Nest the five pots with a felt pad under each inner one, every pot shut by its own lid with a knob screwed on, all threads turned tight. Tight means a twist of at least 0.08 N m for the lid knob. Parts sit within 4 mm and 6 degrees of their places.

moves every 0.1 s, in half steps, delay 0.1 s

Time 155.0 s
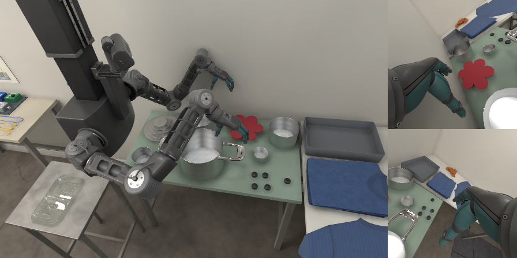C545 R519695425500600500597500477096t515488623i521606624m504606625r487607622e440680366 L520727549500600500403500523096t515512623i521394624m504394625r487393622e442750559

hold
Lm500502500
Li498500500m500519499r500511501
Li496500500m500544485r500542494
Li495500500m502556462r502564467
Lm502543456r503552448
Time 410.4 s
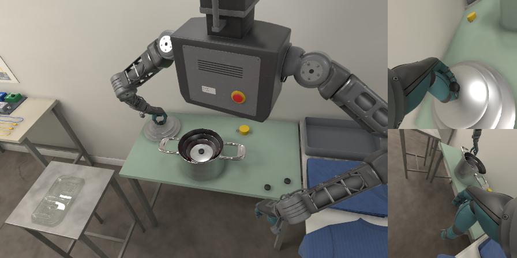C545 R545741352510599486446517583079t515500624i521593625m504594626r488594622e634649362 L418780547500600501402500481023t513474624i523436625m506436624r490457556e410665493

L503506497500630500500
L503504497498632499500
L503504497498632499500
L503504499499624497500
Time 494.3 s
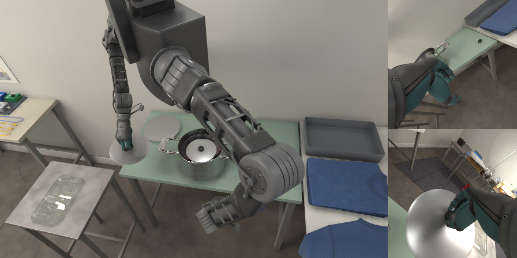C545 R399729453492600503492502400022t515528624i524566625m506566625r490542556e386642556 L504741357500600496474496403047t515484624i524422625m507422625r490459566e528611322

hold
hold
hold
hold
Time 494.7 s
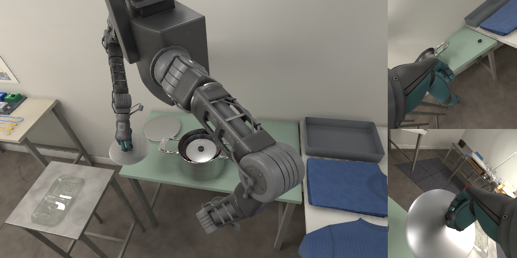C545 R399729453493600502492502400022t514528624i524566625m506566625r490543556e386642557 L504741357500600496474496403047t515484624i524422625m507422625r490459566e528611322

R501500498
hold
R500500500
hold
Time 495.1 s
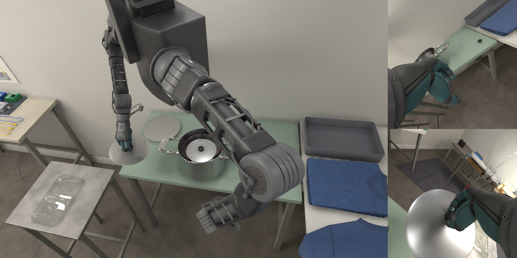C545 R399729453493600502492502400022t514528624i524566625m506566625r490543556e386642556 L504741357500600496474496403047t515484624i524422625m507422625r490459566e528611322

hold
hold
B498502500
B491509502
R501498498 B481519504
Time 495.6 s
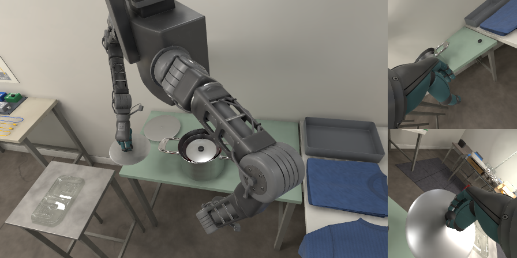C545 R399729453492600502492502400022t514528624i524566625m506566625r490543556e388642556 L505741357500600496474496403047t515484624i524422625m507422625r490459566e530611321

B473526506
B474525505
B483517503
hold
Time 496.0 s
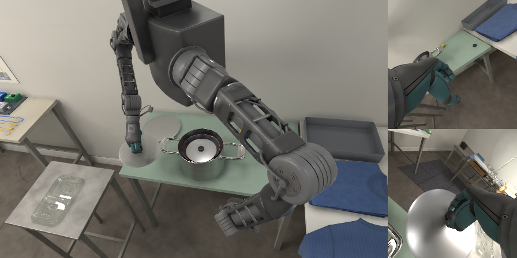C545 R414729448493600502493502400022t514528624i524566625m506566625r490543556e399642552 L521740354500600496476496403047t515484624i524422625m507422625r490459566e545611319

hold
hold
hold
hold
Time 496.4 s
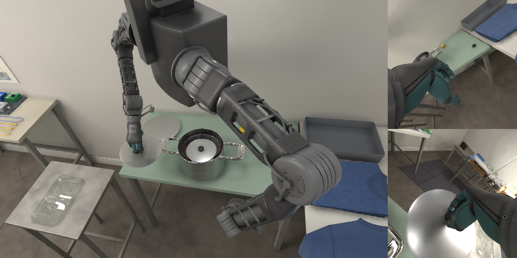C545 R413729448493600502493502400022t514528624i524566625m506566625r490543556e399642552 L520741354500600496476496403047t515484624i524422625m507422625r490459566e544611319

hold
R529502507500526500500
R562508516499556497500
R600512524497584497500
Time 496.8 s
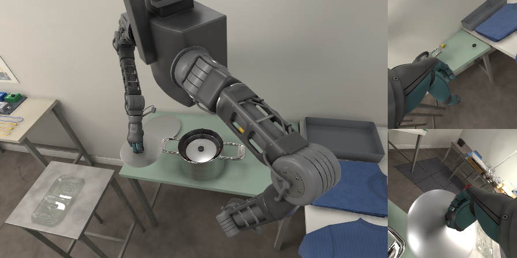C545 R418730450494600503476502403022t514528624i524566625m506566625r490543556e406645553 L519741354500600496476496403047t515484624i524422625m507422625r490459566e544611319

R607512528497598497500e657556508
R616512531496608499500e679550492
R621514535496614499500e688538476
R628514535496618499500e694524459
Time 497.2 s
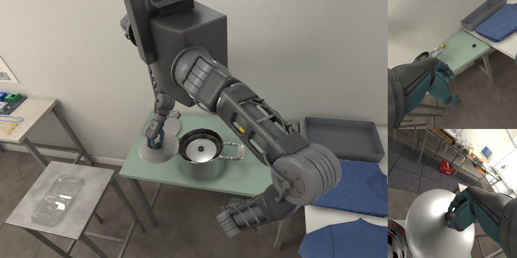C545 R440733456499600504419501442022t514528624i524566625m506566625r490543556e439655553 L520741354500600496476496403047t515484624i524422625m507422625r490459566e545611319

R628516535496618499500e684510443
R628514535497618501500e671494433
R628516535497616501500
R628522535497614501500e626482421
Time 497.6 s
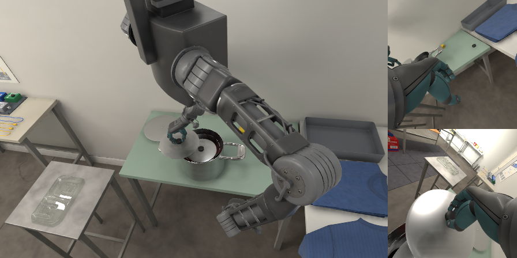C545 R465736463501600501402501519022t514528624i524566625m506566625r490543556e473655541 L520741354500600496476496403047t515484624i524422625m507422625r490459566e545611319

R621530535497610501500e592490422
R587542524499580502500e554502435
R546552513500544500500
R513542504
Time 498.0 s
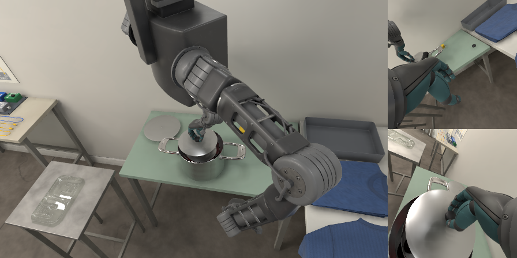C545 R483744468500600500427500568022t514528624i524566625m506566625r490543556e486654529 L520741354500600496476496403047t515484624i524422625m507422625r490459566e545611319

R501518503500504500500
R501502503
Rt504528489i497483494
hold
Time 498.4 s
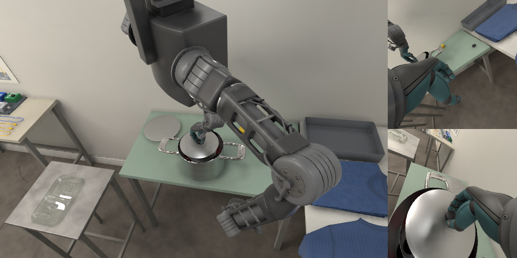C545 R483747469500600500428500570022t514528624i524566625m506566625r490543556e486655528 L520741354500600496476496403047t515484624i524422625m507422625r490459566e545611319

hold
R503504490505500497500
R506510481507500498500
R505516478507500498500
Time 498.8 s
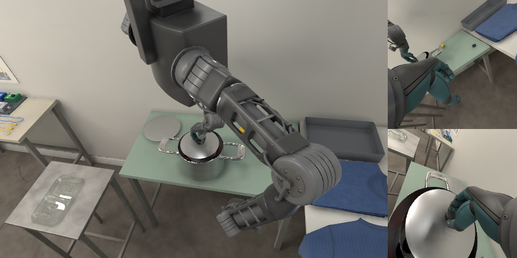C545 R484748467501600502428499570022t514528624i524566625m506566625r490543556e487656525 L520741354500600496476496403047t515484624i524422625m507422625r490459566e545611319

R504518489
R501520498
R500518500
R500516500
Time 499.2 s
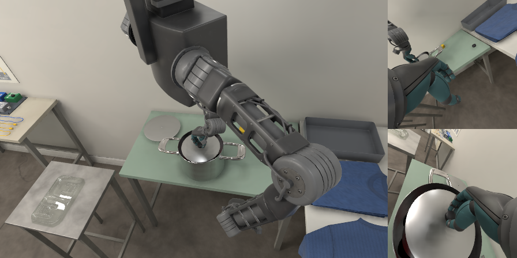C545 R484752466501600504428498569022t514528624i524566625m506566625r490543556e487658521 L520741354500600496476496403047t515484624i524422625m507422625r490459566e545611319

R500514500
R500510500
hold
hold
R500508500t503521493i498487496m500489496
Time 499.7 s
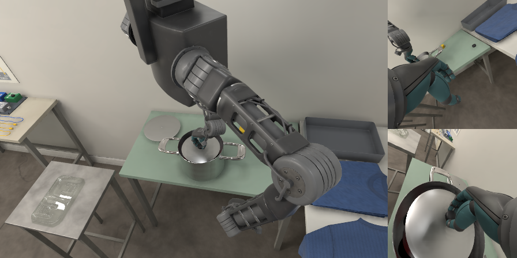C545 R484754466501600504428498570023t514528624i524566625m506566625r490543556e487658521 L520741354500600496476496403047t515484624i524422625m507422625r490459566e545611319

Rt501507498i499496499m500496499
R500506500t500499500i500501500m500501500
Rt500497500i500503500m500503500
Rt500495500i500505500m500505500
Rt501488500i500512500m500512500r500498504
Rt501486501i500512500r500499505
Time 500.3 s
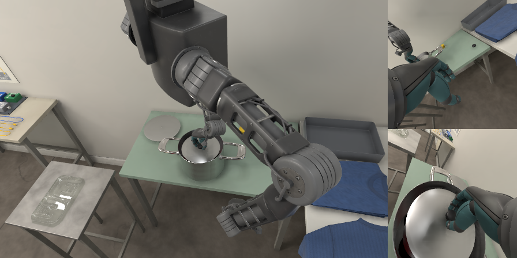C545 R484754466501600504428498570033t514524623i524572625m506573625r490543557e487658520 L520741354500600496476496403047t515484624i524422625m507422625r490459566e545611319

Rt501487501i500510500m501506500r500499505
Rt501490501i500502500m501500500r500499506
Ri500498500
Rt501494500m500499500r500499504
